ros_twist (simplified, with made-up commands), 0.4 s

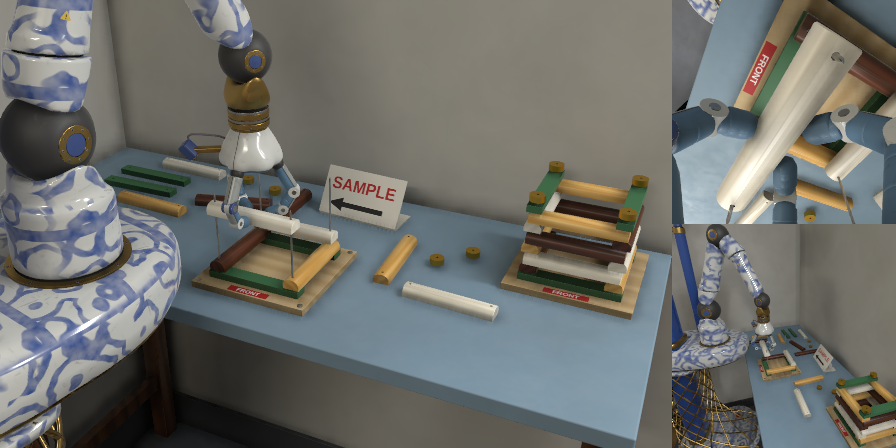R 332 -74 925, 0 0 -100, 98 20 0, 33, tips 0 -28 133, 19 12 132, -19 12 132. Base. Camera -430 -826 1463, 70 55 -46, 61 -79 0

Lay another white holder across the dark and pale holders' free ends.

twist: {linear: {x: 0.001, y: 0.001, z: -0.146}, angular: {x: 0.00, y: 0.00, z: 0.00}}
gripper: {position: 0.018}
thumb: {thumb_x: 0.000, thumb_y: 0.000, thumb_z: 0.000}
index: {index_x: 0.000, index_y: 0.000, index_z: 0.000}
middle: {middle_x: 0.000, middle_y: 0.000, middle_z: 0.000}
cmd_vel: {linear: {x: 0.000, y: 0.000}, angular: {z: 0.000}}
